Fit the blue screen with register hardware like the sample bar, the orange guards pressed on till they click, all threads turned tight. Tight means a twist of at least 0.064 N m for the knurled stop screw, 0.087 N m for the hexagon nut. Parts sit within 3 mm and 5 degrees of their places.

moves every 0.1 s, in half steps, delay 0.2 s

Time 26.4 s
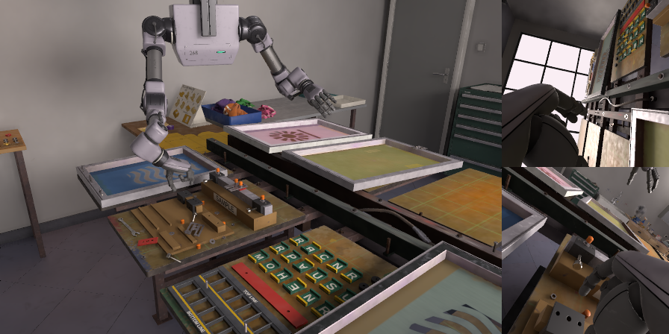C520 R437642585511599508589486543035t515512625i524581626m505544574r489540566l473538560e404578644 L577589647562574474510526596096t515512623i526395624m505394625r484394622l460398603e546577761

R504526502
R502512500
hold
hold
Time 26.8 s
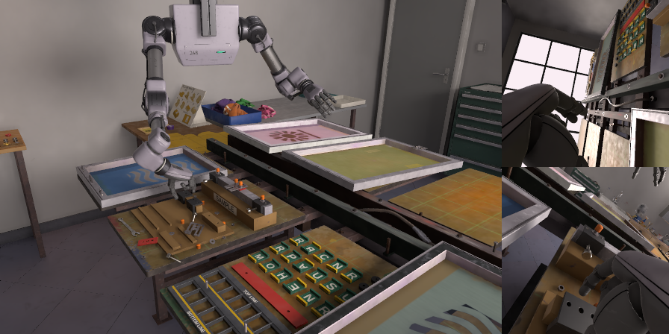C520 R438650585511599508589486543035t515512625i524581626m505544574r489540566l473538560e406576641 L577589647562574474510526596096t515512623i526395624m505394625r484394622l460398603e546577761

Rt500503500i500497500
Rt500505500i500495500
hold
Rt500504500i500495500
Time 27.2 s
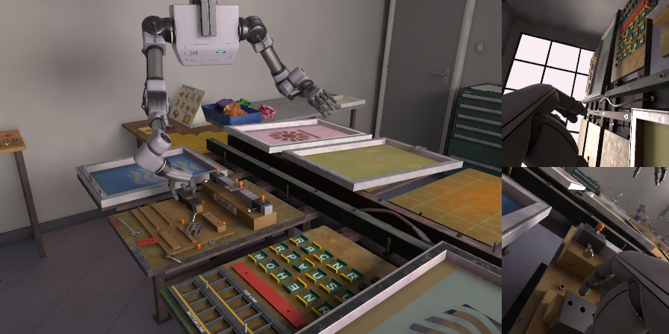C520 R438650585511599508589487543034t515513625i523580626m505544574r489540566l473538560e406576642 L577589647562574474510526596096t515512623i526395624m505394625r484394622l460398603e546577761

Rt500504500i500495500
Ri500495500
Rt500504500i500495500
Rt500501500i500499500
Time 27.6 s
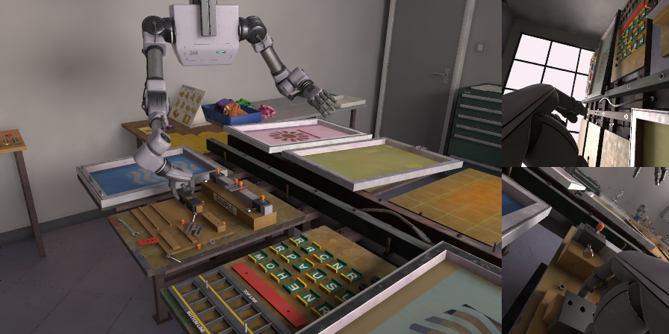C520 R438650585511599508589487543026t515518625i523573626m505544574r489540566l473538560e406576642 L577589647562574474510526596096t515512623i526395624m505394625r484394622l460398603e546577761

Rt500505499i500495499m500500499r500500499l500500499
Rt500509498i499491498m500500497r500500497l500500497
R500498500
R498492500t501510498i499491498m500500497r500500497
R498484498m500500497r500500497l500500498
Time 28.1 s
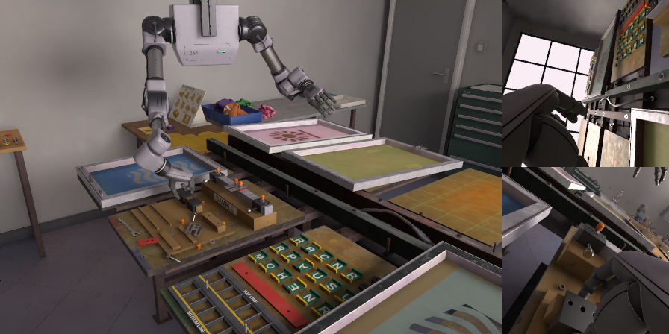C520 R438650585511599508589487543023t515519624i523571626m505544572r489540564l473538558e406576642 L577589647562574474510526596096t515512623i526395624m505394625r484394622l460398603e546577761

R498478498m500500497l500500498
R500474498m500500497r500500497l500500498
R498472498i500495499m500500497r500500497l500500498
R498476500
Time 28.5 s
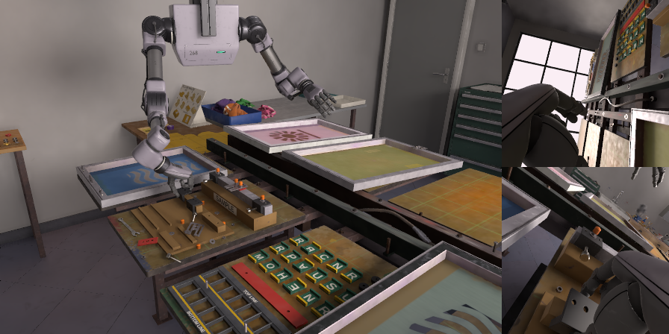C520 R437647585511599508589487543021t515520624i522568625m505544569r489540561l473538555e405577643 L577589647562574474510526596096t515512623i526395624m505394625r484394622l460398603e546577761

R498486500t501508499i500494499m500500497r500501497l500501498
Rt500504500i500496500m500500497l500501498
Rt500503500
Rt499496502i500504502m500500509r500499509l500499507
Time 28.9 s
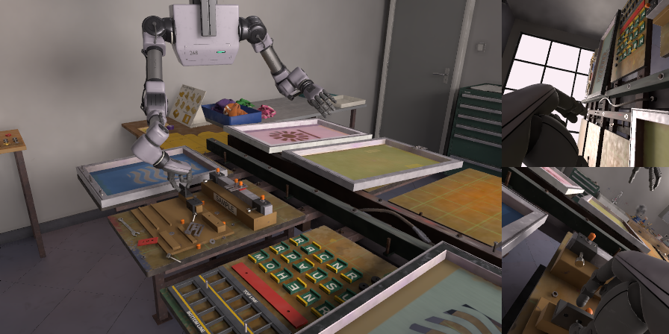C520 R437643585511599508589487543009t516529623i522563624m505544565r488541557l473538553e404578644 L577589647562574474510526596096t515512623i526395624m505394625r484394622l460398603e546577761

Rt499499502i500501502m500500510
Rt499501501i500499501
Rt500505500i500495500
Rt500506500i499494500m500500501
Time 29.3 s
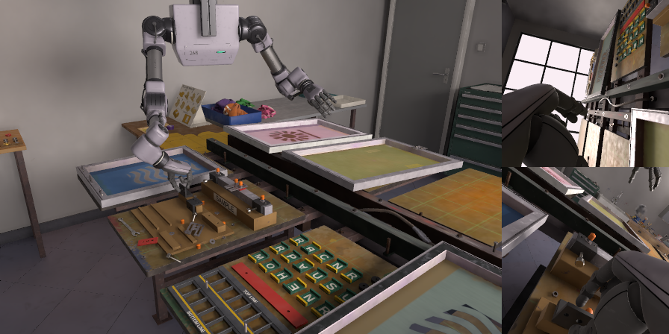C520 R437643585511599508589487543011t515528625i522564626m505543573r489540565l473537559e404578644 L577589647562574474510526596096t515512623i526395624m505394625r484394622l460398603e546577761

Rt500505500i499495500
Rt500504500i499494500
Rt500505500i499494500
Rt500505500i499494500
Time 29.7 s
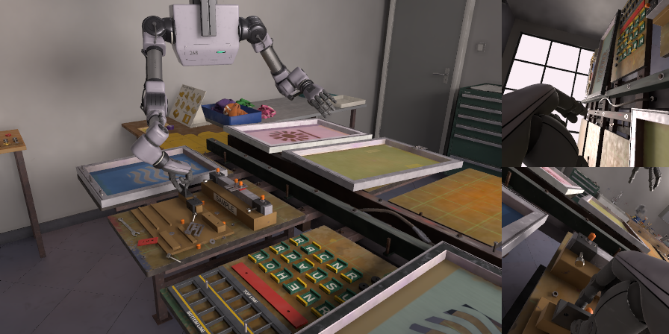C520 R437643585511599508589487543001t515534625i521557626m505544574r489540566l473537560e404578644 L577589647562574474510526596096t515512623i526395624m505394625r484394622l460398603e546577761

Rt500505500
Rt500502499i499495498
R500492500i500498499
R498476498t501500500i500501501
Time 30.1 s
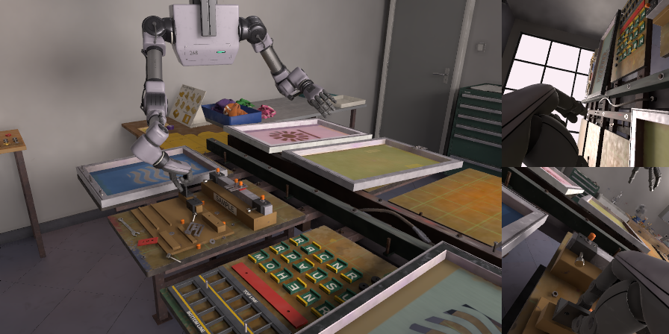C520 R437643585511599508589487543000t514537625i521552626m505544574r489540566l473537560e404578644 L577589647562574474510526596096t515512623i526395624m505394625r484394622l460398603e546577761

R496458496t501501500i501504501
R492442495t501501500i501504501
R492440495t500500499i500503500
R494452495t500499500i500502500
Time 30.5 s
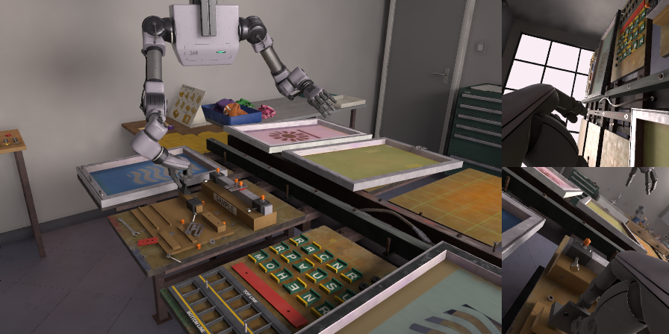C520 R437637584511599508589487543000t515535625i521553626m505544574r489540566l473537560e403579645 L577589647562574474510526596096t515512623i526395624m505394625r484394622l460398603e546577761

R496468498t500496500i501506500
R498486500t500493500i501508500
Rt500490499i501510499
Rt500489499i501510499
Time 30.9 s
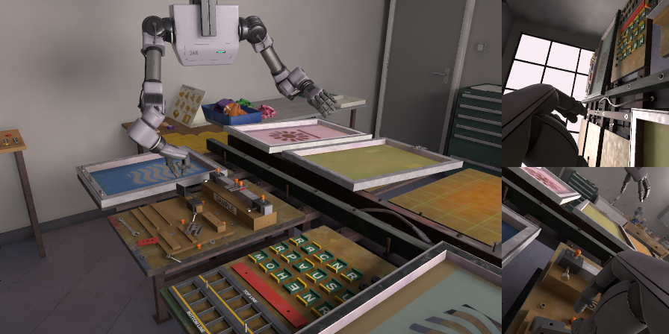C520 R435628583511599507589487543002t515533625i521558626m505544574r489540566l473537560e401580645 L577589647562574474510526596096t515512623i526395624m505394625r484394622l460398603e546577761

Rt500488500i501511500
Rt500488500i501511500
Rt500488500i501511500
Rt500491500i501509500
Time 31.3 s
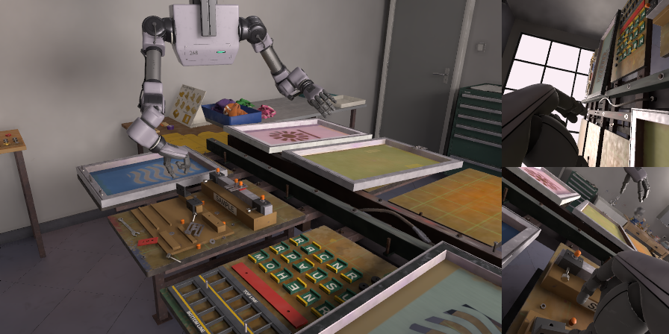C520 R435628584511599508589487543021t515521624i523570626m505544574r489540566l473537560e401580645 L577589647562574474510526596096t515512623i526395624m505394625r484394622l460398603e546577761

Rt500495500
Rt500499500
Rt500501500 B503502499
B511507497
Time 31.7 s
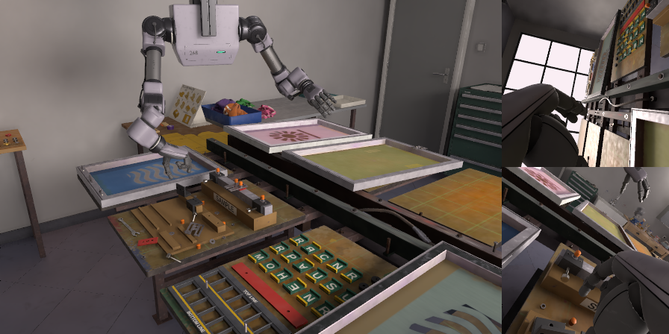C520 R435628584511599508589487543037t515510624i524581626m505544574r489540566l473537560e401580645 L577589647562574474510526596096t515512623i526395624m505394625r484394622l460398603e546577761

B524516494
B536524492
B543528490
B542528490
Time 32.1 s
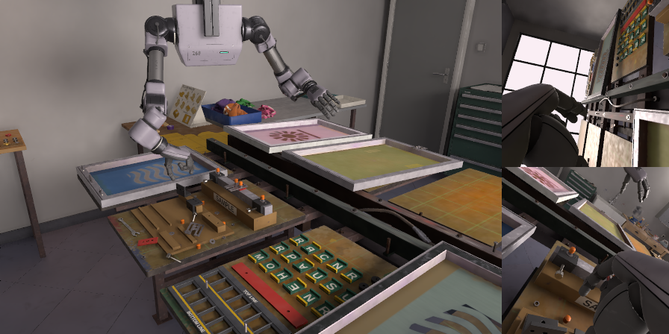C520 R439628579511599508590487542036t515511624i524581626m505544574r489540566l473537560e404580642 L582589641562574473511526596096t515512623i526395624m505394625r484394622l460398603e550577757

B534522492
B520513495
R496502504
hold
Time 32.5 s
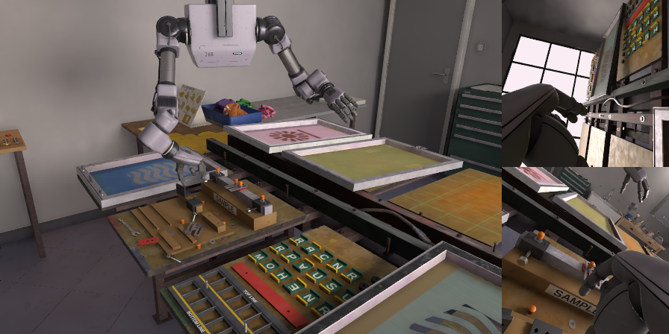C520 R451628566512599507591486540036t515512624i524581626m505544574r489540566l473537560e417579630 L595589625562574472513526596096t515512623i526395624m505394625r484394622l460398603e566577741

hold
hold
hold
hold
